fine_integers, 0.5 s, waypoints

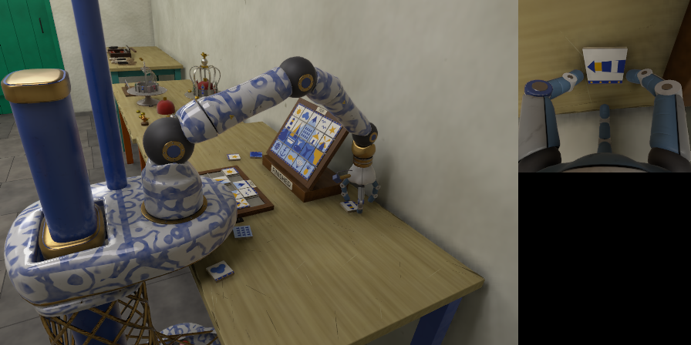R 674 0 21, 13 -2 -99, 61 79 7, 71, tips 0 -43 147, 38 22 147, -37 22 146. Base. Camera -67 -715 626, 39 79 -47, 90 -43 4
67430,27,2098,9780,28478,407,7085,0,-4330,14672,3805,2193,14667,-3723,2163,14629,0,0,0

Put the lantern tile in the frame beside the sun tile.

67495,40,1675,9815,28410,425,4869,0,-3209,14537,2663,1489,14523,-2593,1478,14473,0,-2,0
